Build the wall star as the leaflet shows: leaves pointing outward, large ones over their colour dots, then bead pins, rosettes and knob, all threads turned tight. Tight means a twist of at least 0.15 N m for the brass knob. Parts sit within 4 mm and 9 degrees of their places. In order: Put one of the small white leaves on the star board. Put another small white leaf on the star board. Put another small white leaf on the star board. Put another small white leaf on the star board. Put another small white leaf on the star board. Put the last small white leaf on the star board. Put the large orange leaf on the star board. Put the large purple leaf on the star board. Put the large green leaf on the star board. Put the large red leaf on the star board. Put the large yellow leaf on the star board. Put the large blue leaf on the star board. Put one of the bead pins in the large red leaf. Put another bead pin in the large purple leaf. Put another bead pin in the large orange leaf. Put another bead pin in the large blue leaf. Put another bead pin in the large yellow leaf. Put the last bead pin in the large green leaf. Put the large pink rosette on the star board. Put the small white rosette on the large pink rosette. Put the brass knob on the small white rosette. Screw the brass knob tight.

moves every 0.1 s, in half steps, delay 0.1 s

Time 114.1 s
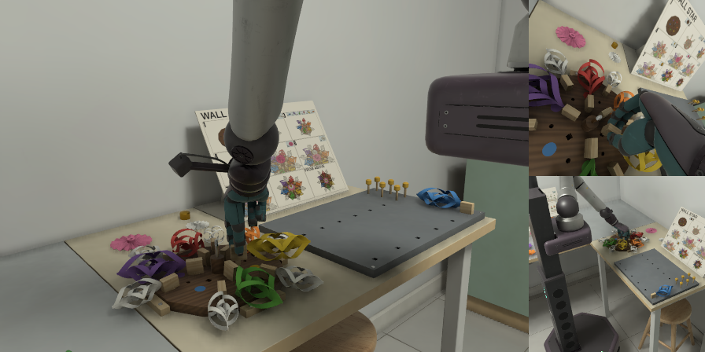C514 R488573424500600500483500599007t515536624i524557625m507558625r490542556l478542551e508452344

R504518499
R504520499
R502520499
R502516501
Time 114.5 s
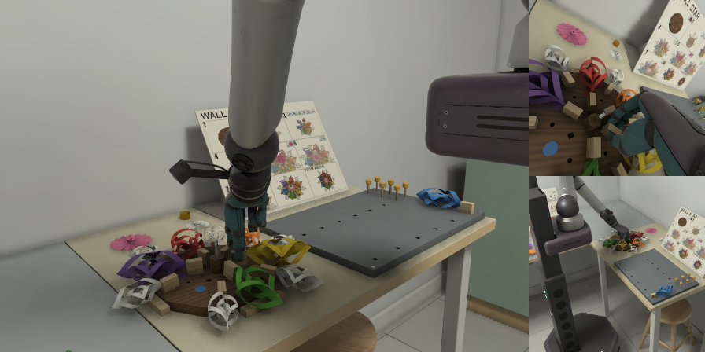C514 R488576424500600500483500599007t516536624i524558625m507558625r490543556l478542551e508454344

hold
R502504499
hold
hold
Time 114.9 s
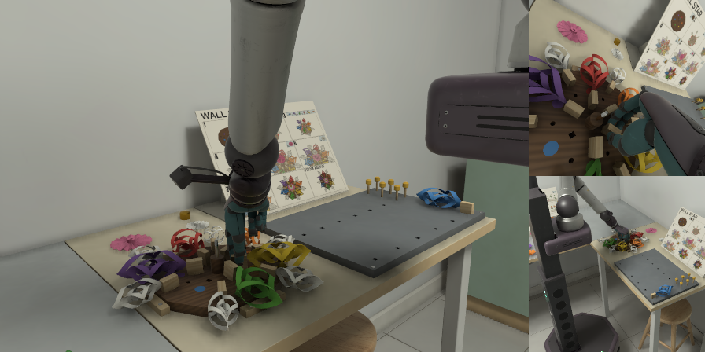C514 R488577424500600500483500599007t516535624i524557625m507558625r490543556l478542551e507456345

Rt502511497i499494498m499495498
R502498501t501504499i500498499m500498499
Rt500499500i500501500m500501500
Rt500497500i500504500m500503500
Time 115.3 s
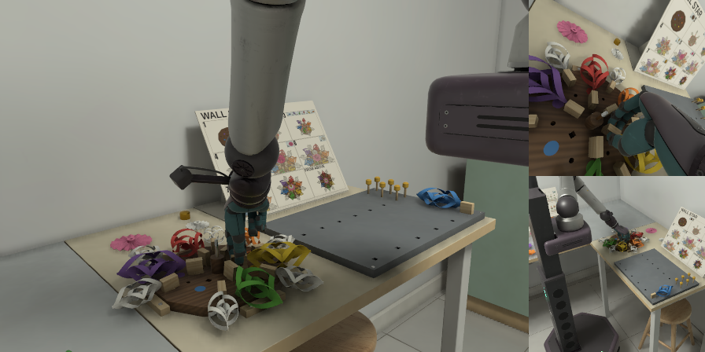C514 R488577424500600500483500599008t516534624i524558625m507558625r490543556l478542551e507456344

R502490499t500495500i500505500m500505500
R502476499t500493500i500508500m500508500r500498503l501498502
R504446501t500495500i500506500m500506500r500497504l500499503
R509422503500496500500r500498506l500498506
